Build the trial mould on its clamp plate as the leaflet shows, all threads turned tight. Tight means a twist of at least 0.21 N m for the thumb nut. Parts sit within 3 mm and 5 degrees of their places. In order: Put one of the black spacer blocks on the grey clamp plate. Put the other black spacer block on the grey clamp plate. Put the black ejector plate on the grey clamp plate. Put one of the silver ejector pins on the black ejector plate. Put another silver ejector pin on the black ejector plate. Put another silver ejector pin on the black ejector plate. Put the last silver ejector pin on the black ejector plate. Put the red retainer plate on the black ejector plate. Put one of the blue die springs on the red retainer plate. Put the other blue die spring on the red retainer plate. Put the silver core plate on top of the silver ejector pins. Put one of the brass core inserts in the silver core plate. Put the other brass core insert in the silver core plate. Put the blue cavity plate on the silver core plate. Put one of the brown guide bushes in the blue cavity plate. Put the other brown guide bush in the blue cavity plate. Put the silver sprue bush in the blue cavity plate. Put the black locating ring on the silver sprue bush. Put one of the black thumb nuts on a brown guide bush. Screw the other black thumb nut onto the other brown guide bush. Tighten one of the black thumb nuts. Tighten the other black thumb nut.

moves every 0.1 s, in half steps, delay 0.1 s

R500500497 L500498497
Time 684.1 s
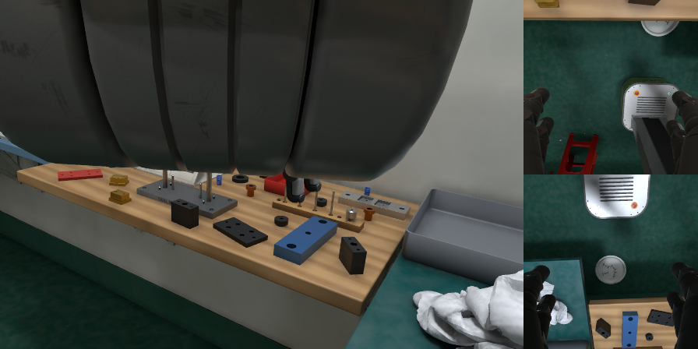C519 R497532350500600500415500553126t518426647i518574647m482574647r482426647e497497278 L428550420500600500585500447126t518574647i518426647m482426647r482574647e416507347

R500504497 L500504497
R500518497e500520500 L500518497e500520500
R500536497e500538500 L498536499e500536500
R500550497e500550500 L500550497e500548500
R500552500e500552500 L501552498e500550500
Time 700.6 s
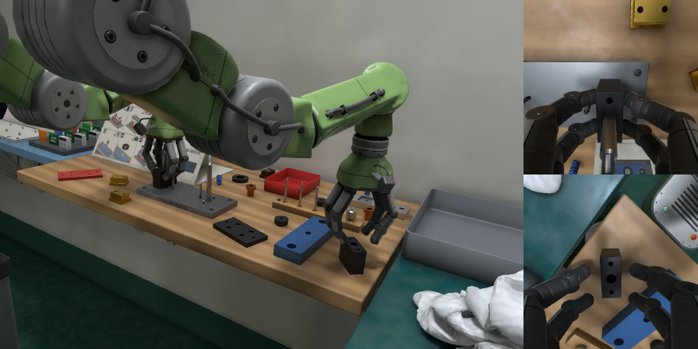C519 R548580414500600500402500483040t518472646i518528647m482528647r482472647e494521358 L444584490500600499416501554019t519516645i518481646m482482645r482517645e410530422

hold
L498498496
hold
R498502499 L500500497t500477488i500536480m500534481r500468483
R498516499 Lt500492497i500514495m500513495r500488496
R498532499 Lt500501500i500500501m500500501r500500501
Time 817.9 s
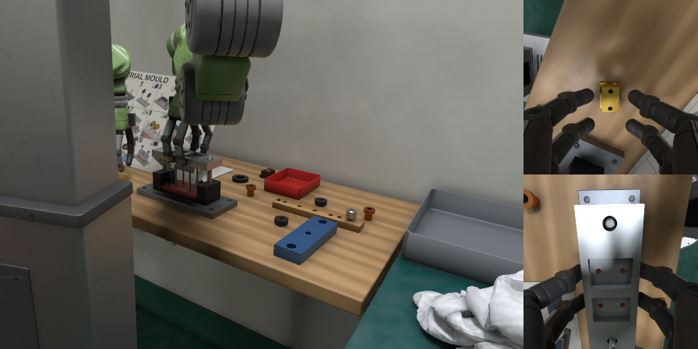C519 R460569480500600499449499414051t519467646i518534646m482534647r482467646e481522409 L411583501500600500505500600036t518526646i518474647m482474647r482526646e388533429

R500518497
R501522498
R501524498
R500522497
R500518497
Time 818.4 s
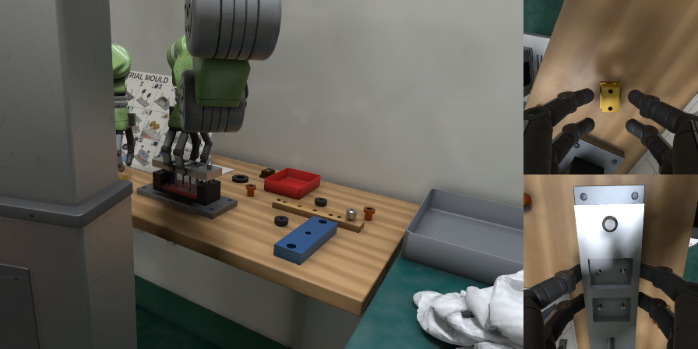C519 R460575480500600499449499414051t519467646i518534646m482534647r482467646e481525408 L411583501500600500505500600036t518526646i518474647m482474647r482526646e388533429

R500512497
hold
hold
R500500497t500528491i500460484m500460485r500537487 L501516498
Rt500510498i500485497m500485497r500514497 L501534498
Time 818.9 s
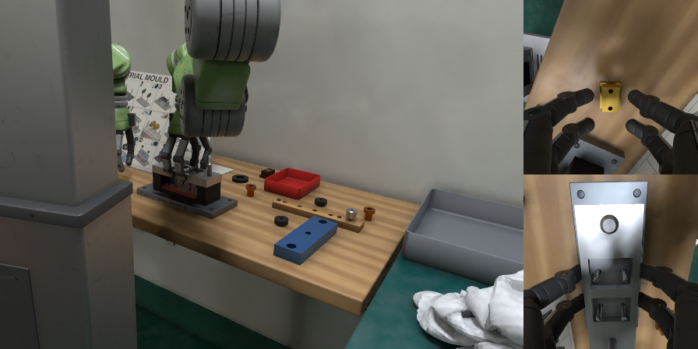C519 R460578480500600499449499414051t519467646i518534646m482534647r482467646e482526408 L411583501500600500505500600036t518526646i518474647m482474647r482526646e388533429

Rt500499500i500500501m500500501r500500501 L501542498
Rt500499500i500501500m500501500r500499500 L500536500
Rt500499500i500501500m500501500r500499500 L500522500
R501500498t500499500i500502500m500502500r500499500 L500508497
R501488498t500495500i500505500m500505500r500495500
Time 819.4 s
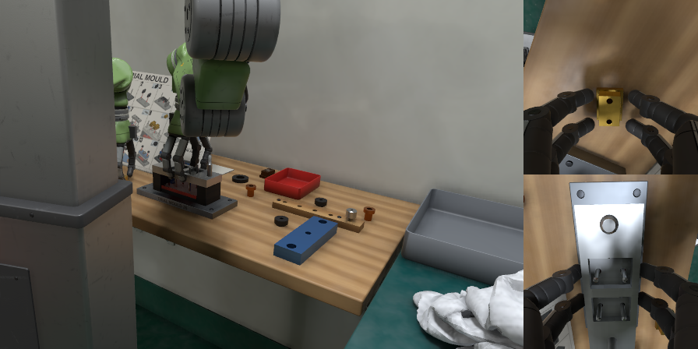C519 R460578480500600499449499414056t519464646i518536647m482536647r482464647e482526408 L411591501500600500505500600036t518526646i518474647m482474647r482526646e388536429

R500474497t500491500i500508500m500508500r500492500
R498468499t500494500i500506499m500506499r500494499
R498470499r500496499
R501480498i500501500m500501500r500499500
hold
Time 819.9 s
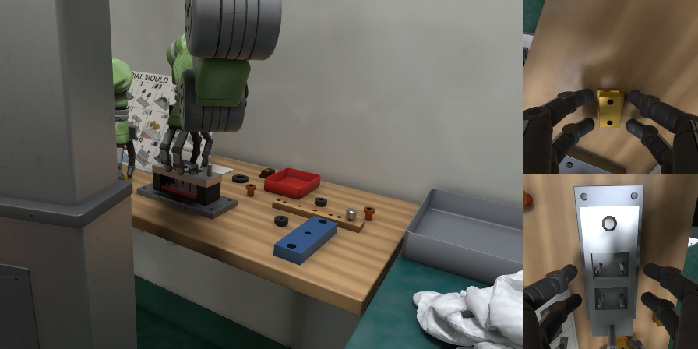C519 R460573480500600499449499414070t519457646i518543646m482543647r482458646e481524408 L411591501500600500505500600036t518526646i518474647m482474647r482526646e388536428

Ri500499500
Ri500499500m500499500
Lt500497500i500503500m500503500r500498500
Lt500492500i500506500m500509500r500492500
Lt500490500m500507500r500490500
Lt500495500i500506500m500505500r500496500
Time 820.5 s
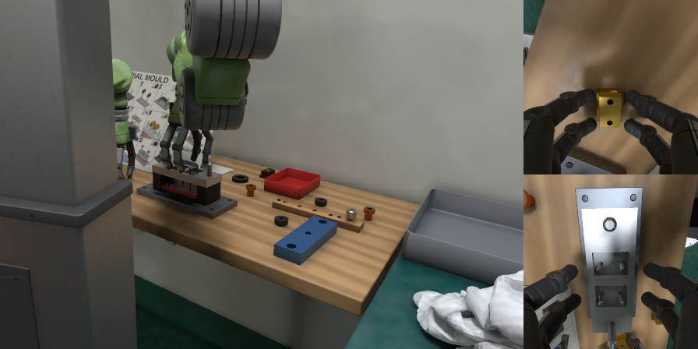C519 R460572480500600499449499414070t519457646i518543647m482543647r482457647e481524408 L411591501500600500505500600028t518521647i518477647m482478647r482522646e388536428

Lt500496500i500506500m500505500r500495500
Lt500498499i500505498m500505498r500496499
Lt500492497i500511496m500512496r500488496
Lt500487494i500518492m500519492r500482492
R501496498 Lt500486494i500519492m500520491r500480491
R508478503 Lm500520492r500481492
R517462508500502500500 L501492498
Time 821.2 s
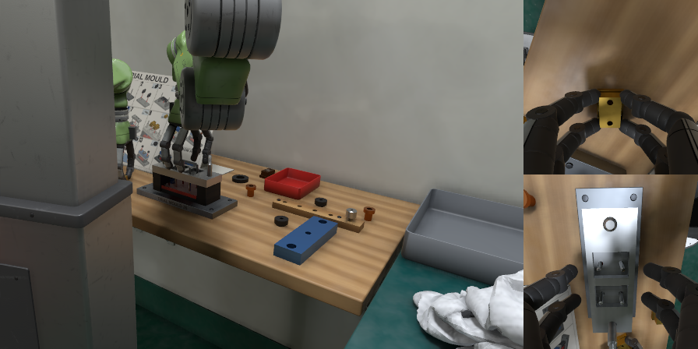C519 R460572480500600499449499414070t519457646i518543647m482543647r482457647e481524408 L411591501500600500505500600019t518516646i518482646m482482646r482517646e388536428

R527462514500514500500 L501474498m500519492
R535476517500526500500 L505452497500498500500
R532486517500526500500 L516436492500494500500
R530492516501524498500 L530430488500488500500
R535492517501528498500 L539434482500476500500
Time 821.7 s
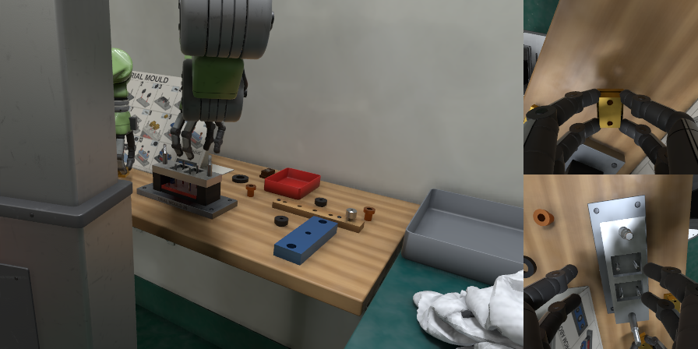C519 R467565484500600499438499422070t519457646i518543647m482543647r482457647e481521411 L412583501500600500503500600019t518516646i518482646m482482646r482517646e388533429

R544492519500536500500 L542438479500466500500
R550490521500540500500 L543444481500462500500
R551490519501538498500 L545446482498460499500
R539492515501530498500 L546446480498460499500
R530494511500524500500 L544446479498460499500
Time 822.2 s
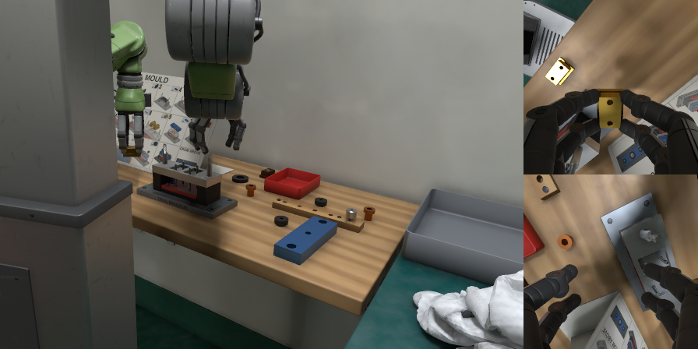C519 R478563490500600499417499444070t519457646i518543647m482543647r482457647e482520416 L423568496500600500475500597019t518516646i518482646m482482646r482517646e390525430

R534492509500526500500 L543448481500462500500
R544490509501532498500 L539454482500466500500
R553488511501538498500 L531466486500474500500
R554490509500538500500 L521478489498482499500
R543492506500532500500 L521488489498484499500
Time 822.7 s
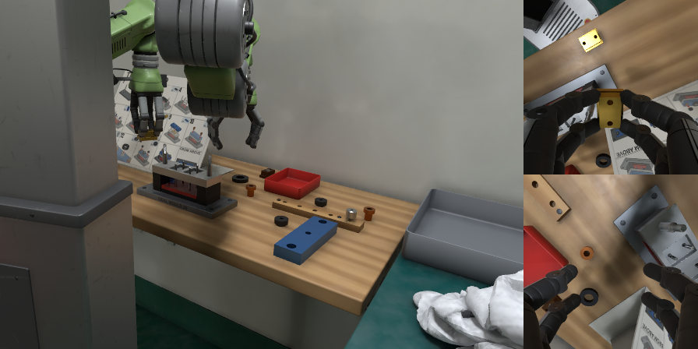C519 R488561493500600500405499468070t519457646i518543647m482543647r482457647e484520419 L433556492500600500447500585019t518516646i518482646m482482646r482517646e392516431

R533494503501524498500 L528492487500482500500
R534492502501526498500e506490505 L531494486500480500500e506496502
R543490501501532498500 L528496487501482498500
R551490499500536500500 L525498487501484498500
R555490498500540500500 L523500487500486500500
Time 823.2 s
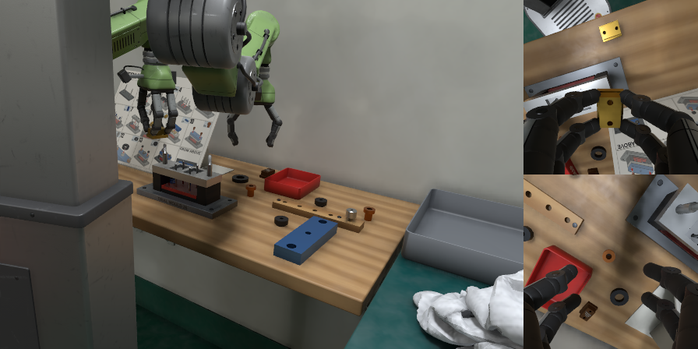C519 R499559494500600500400500495070t519457646i518543647m482543647r482457647e486519421 L440555489500600500434500575019t518516646i518482646m482482646r482517646e394514432

R555490498500540500500 L525500487500484500500
R555490495500540497500 L531502486498482499500
R552490495500538497500 L531502486500482497500
R548490494500534500500 L527504485500482500500
R529494495500522500500 L525506487500482500500e512506504
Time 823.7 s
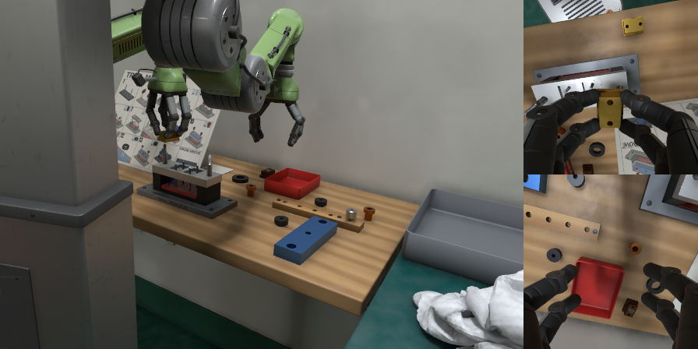C519 R514557494500600500405500530070t519457646i518543647m482543647r482457647e490518424 L448556486500600500424500565019t518516646i518482646m482482646r482517646e396513433

L525508487500482500500
L523516487501484498500
L519526489501486498500
L509540495
L502546497
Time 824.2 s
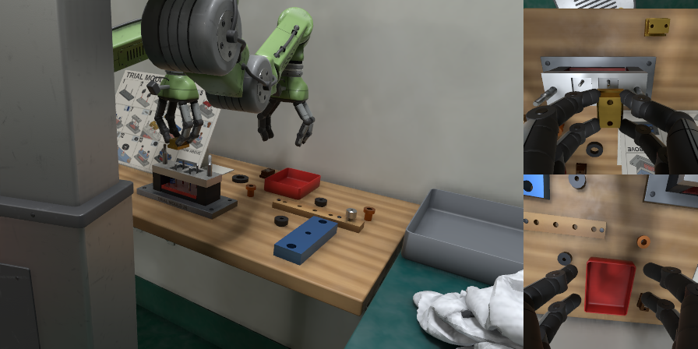C519 R517556493500600500408500539070t519457646i518543647m482543647r482457647e491518425 L454560484500600500415500553019t518516646i518482646m482482646r482517646e398515433

R498498499 L500532497
hold
hold
hold
hold
hold
